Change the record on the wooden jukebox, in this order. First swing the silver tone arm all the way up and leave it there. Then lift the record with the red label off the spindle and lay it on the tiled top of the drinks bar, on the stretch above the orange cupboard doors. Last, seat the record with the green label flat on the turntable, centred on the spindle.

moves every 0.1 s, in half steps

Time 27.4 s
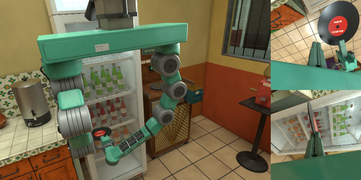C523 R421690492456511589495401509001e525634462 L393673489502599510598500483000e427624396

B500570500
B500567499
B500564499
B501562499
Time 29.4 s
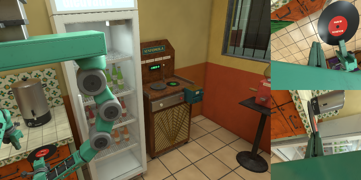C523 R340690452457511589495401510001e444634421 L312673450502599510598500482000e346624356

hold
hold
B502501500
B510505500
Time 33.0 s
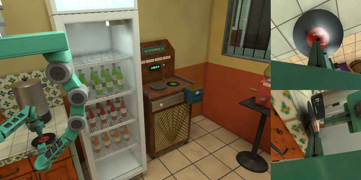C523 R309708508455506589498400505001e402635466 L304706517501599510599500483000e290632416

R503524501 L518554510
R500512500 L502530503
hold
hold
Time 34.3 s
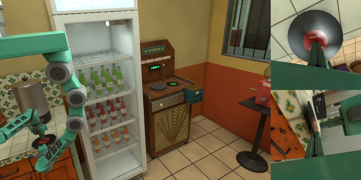C523 R309711508455506589498400505001e399636465 L305711518502599511599500483000e291633418

R502504499
R500508500
R500510500
R500512500
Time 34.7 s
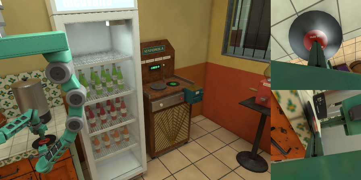C523 R310712508455506589498400505001e398636465 L305711518502599511599500483000e291633418

R500512500
R498512501
R500514500
R500498500500500500500
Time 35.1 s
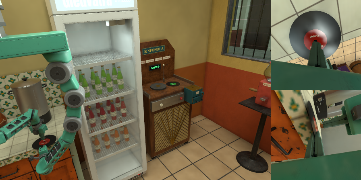C523 R309714508455504589498400504001e395637464 L305711518502599511599500483000e291633418

hold
hold
hold
R500500500
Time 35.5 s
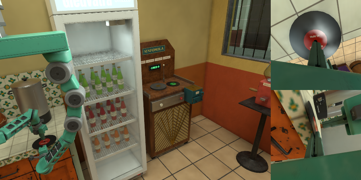C523 R310713508455505589498400504001e397637464 L305711518502599511599500483000e291633418

hold
R500500500499500498510
R500500500
hold
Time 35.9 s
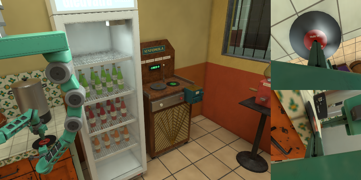C523 R310713508455505589497400505001e397637464 L305711518502599511599500483000e291633418

hold
hold
hold
R500502500
R502504499 L500506500
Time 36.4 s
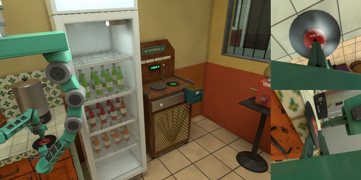C523 R310713508455506589497400505016e397637464 L305711518502599511599500483000e291633418

R503506498 L500512500
R503506498 L499518498
L499520498
L499522498
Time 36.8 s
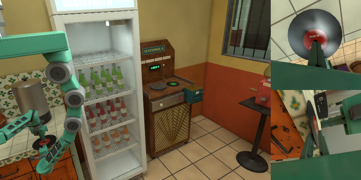C523 R310714507455506589497400505016e396637464 L305714517502599511599500483000e291633419

L499520498
hold
L500504500
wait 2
L500502500
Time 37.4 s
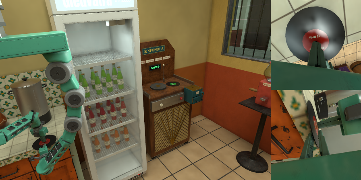C523 R310714507455506589497400505016e396637464 L305717517502599511599500483000e291634419

L500504500
L500508500
L501508502
L497510507
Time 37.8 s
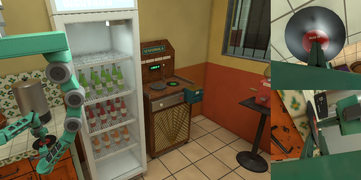C523 R310714507455506589497400505016e396637464 L305718517502599511599500483000e291634419

L492508517
L486510530
L480508543
L474508549
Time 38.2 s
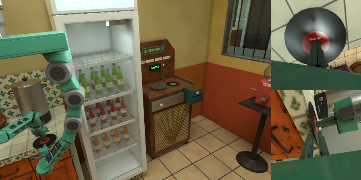C523 R310714507455506589497400505016e396637464 L303719523502599511599500483000e291633425

L471506551
L471504551
L472504553
L474504549
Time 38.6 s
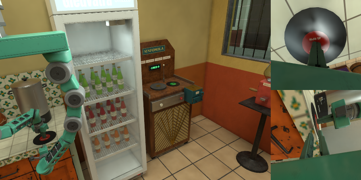C523 R310714507455506589497400505016e396637464 L297719533502599510599500483000e291631435

L479504542
L485504528
hold
L497504502
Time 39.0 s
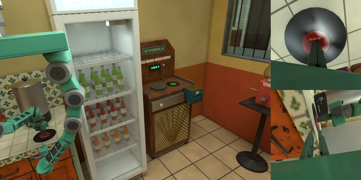C523 R310714507455505589497400505016e396637464 L294719539502599510599500483000e291630442

hold
hold
R503500493 L499488498
R506498487 L500468496
R515496474 L499434491
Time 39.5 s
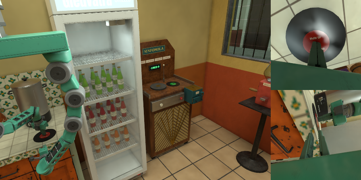C523 R310714507455506589497400505016e397637464 L294718539502599511599500483000e291630441

R521490466 L500410481
R530478458 L498400459
R533466455497500499500 L497406436
R535458454 L495418418
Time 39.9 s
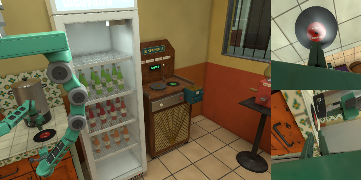C523 R315711500454506589497400505016e402636467 L294701534502599511599500483000e290630431

R534454457497500499500 L495420413
R531458464499502498500 L494424412
R526464470499502498500 L494430416
R519476478 L495444432
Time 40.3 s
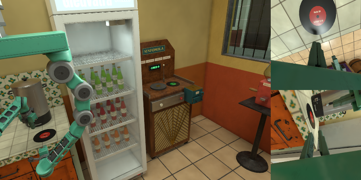C523 R321703492455508589496400507016e409633473 L293686518502599511599500483000e290630415

R512484485 L496462453
R507492496500500500500 L498482478
L499494491
R500500500 L501500497
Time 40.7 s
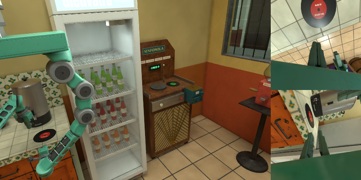C523 R323700490455509589496400508016e410632474 L293679510502599511599500483000e290629409

hold
hold
B498498500
B492492500
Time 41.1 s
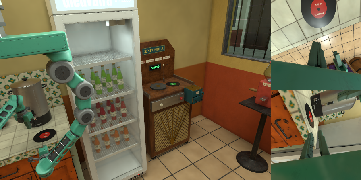C523 R323700490455509589496400508016e410632474 L293679510502599511599500483000e290629409

B483484500
B474475500
B466468501
B460462501
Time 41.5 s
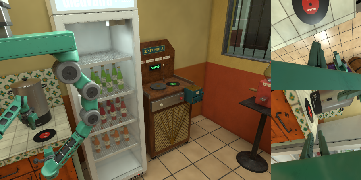C523 R336700485455509589496400508016e423632470 L305679505502599511599500483000e303629404

B456458500
B453454500
B452454501
B452454501
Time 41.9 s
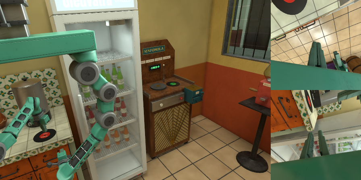C523 R362700476455509589496400508016e448632461 L331679496502599511599500484000e328629395

B454456500
B458460500
B464466501
B472473501
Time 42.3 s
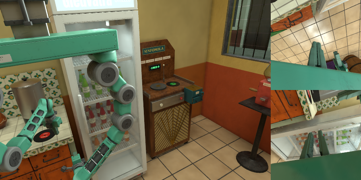C523 R383700468455509589496400508016e471632452 L352679488502599511599500484000e351629387

B480481500
B489490500
B497496500
B501496500
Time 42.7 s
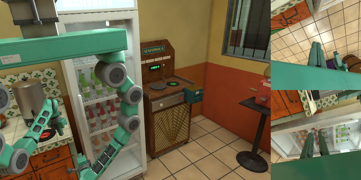C523 R393700464454509589496400508016e479632450 L362679484502599511599500484000e359629384

B501491500
B501484500
B501477500
B501472500
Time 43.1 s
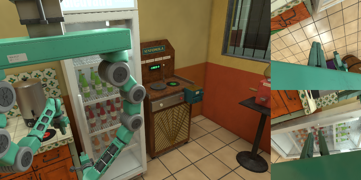C523 R396700467455509589496400508016e484632453 L365679487502599511599500484000e364629387

B501467501
B502462501
B502456501
B503452500
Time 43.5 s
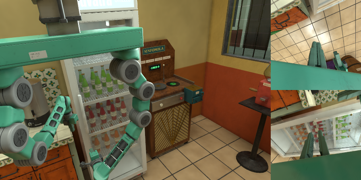C523 R410700475454509589496400508016e497632461 L380679495502599511599500484000e378629395

B503448500
B503444500
B503440501
B503437501
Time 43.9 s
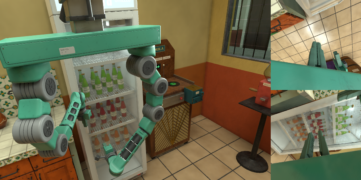C523 R428700485454509589496400508016e518632472 L397679505502599511599500484000e398629406

B503433501
B504431501
B504429501
B504428501
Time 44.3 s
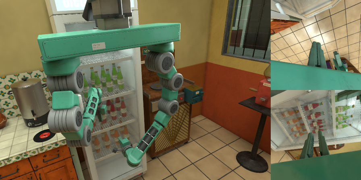C523 R456700501454509588496400508016e543632487 L425679521502599511599500484000e423629421

B504426501
B504424501
B504423501
B504424501
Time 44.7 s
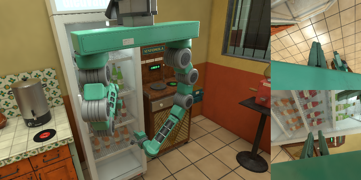C523 R484700517454509588496400508016e570632503 L453679537502599511599500485000e451629436

B504424500
B504425500
B504426501
B504427501
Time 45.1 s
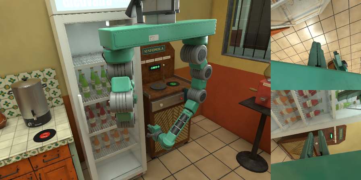C523 R511700533454509588496400508016e598632519 L480679553502599511599500485000e479629452

B504430501
B504432501
B503435501
B503439501
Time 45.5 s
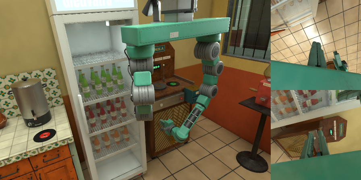C523 R536700548453509588496400508016e623632534 L505679568502599511599500485000e504629467

B503442501
B503446500
B503449500
B502454500
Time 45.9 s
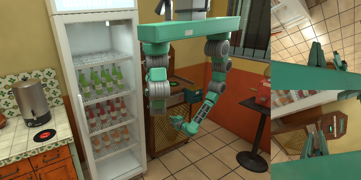C523 R556700560453509588496400508016e643632546 L525679579502599511599500485000e524629479

B502459501
B502465501
B502470500
B501476500
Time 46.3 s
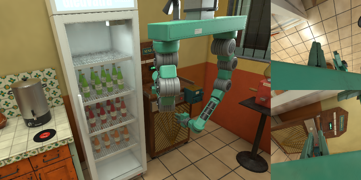C523 R568700567453509588496400508016e656632554 L537679586501599511599500485000e537629486

B501481500
B501486500
B501492500
hold
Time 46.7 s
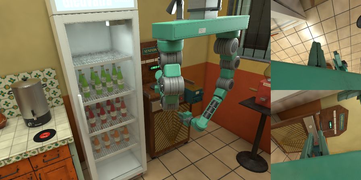C523 R575700571453509588496400508016e662632557 L544679590502599511599500485000e543629490

B504496500
B510492500
B516486500
B522480500
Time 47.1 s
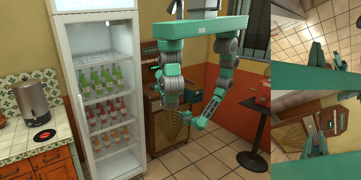C523 R576700575453509588496400508016e663632562 L545679595501599511599500485000e544629494

B527475500
B533470500
B538466500
B541463500
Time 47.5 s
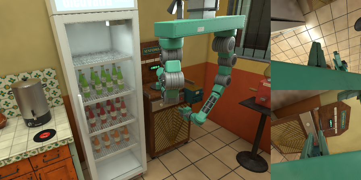C523 R580700589453509588496400508016e667632579 L548679609501599511599500485000e548629511

B545460500
B549457500
B551455500
B553453500
